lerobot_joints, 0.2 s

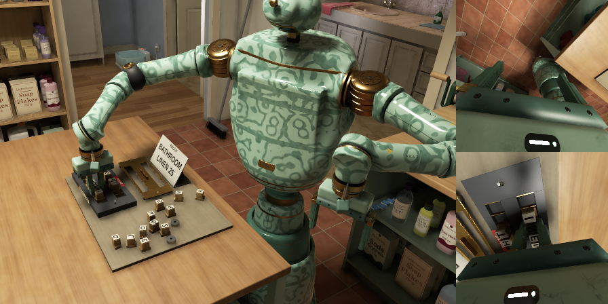R joints 70 59 -79 82 105 -92 -18, 495 -410 49, 0 0 -100, 93 -36 0, 20. L joints 77 70 -70 121 123 -116 89, 396 322 182, 0 0 -100, 0 -100 0, 110. Torso joints 348. Base. Camera 1166 506 799, -73 -47 -49, -56 83 4
{"right_j1.pos": 69.6, "right_j2.pos": 59.0, "right_j3.pos": -78.5, "right_j4.pos": 82.4, "right_j5.pos": 105.1, "right_j6.pos": -91.6, "right_j7.pos": -18.3, "right_grip.pos": 18, "left_j1.pos": 76.6, "left_j2.pos": 69.7, "left_j3.pos": -70.5, "left_j4.pos": 121.4, "left_j5.pos": 123.2, "left_j6.pos": -115.7, "left_j7.pos": 88.9, "left_grip.pos": 100, "t1.pos": 348.2, "forward.pos": 0.0, "left.pos": 0.0, "turn_left.pos": 0.0}

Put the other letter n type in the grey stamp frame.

{"right_j1.pos": 69.5, "right_j2.pos": 59.1, "right_j3.pos": -78.6, "right_j4.pos": 82.5, "right_j5.pos": 105.0, "right_j6.pos": -91.5, "right_j7.pos": -18.3, "right_grip.pos": 29, "left_j1.pos": 76.7, "left_j2.pos": 69.7, "left_j3.pos": -70.5, "left_j4.pos": 121.5, "left_j5.pos": 123.2, "left_j6.pos": -115.7, "left_j7.pos": 88.9, "left_grip.pos": 100, "t1.pos": 348.1, "forward.pos": 0.0, "left.pos": -0.1, "turn_left.pos": 0.0}
